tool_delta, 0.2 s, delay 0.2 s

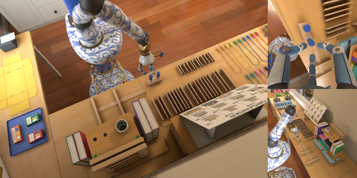R 14 985 576, 13 95 -27, -38 -20 -90, 36, tips 0 -26 146, 23 13 147, -23 13 147. Base. Camera 1129, -8 90 42, 100 9 0

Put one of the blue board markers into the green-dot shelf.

R498498538499501500501t500500500i501500501m499500500 B500500500
